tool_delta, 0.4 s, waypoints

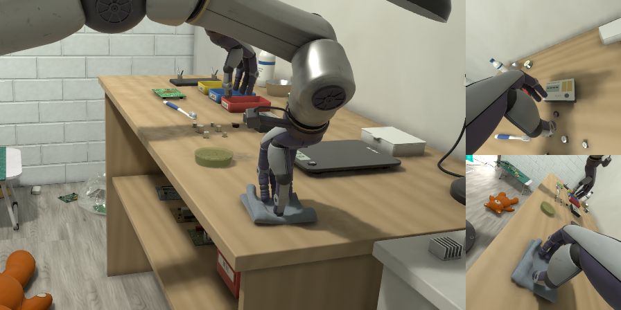R 87 348 855, 1 100 -1, -20 1 98, 35, tips 17 26 137, 25 77 138, 6 78 138, -14 79 134. L 27 273 1350, -1 100 -2, -59 -2 -81, 55, tips 17 -16 137, 26 -87 138, 6 -87 138, -15 -88 134. Camera 368, 2 31 95, 100 -6 0

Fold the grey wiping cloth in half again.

R500500503501499500500t500500500i500500500m500501500r500500500 L501500500500500501499t500500500i500500500m500500500r500500500
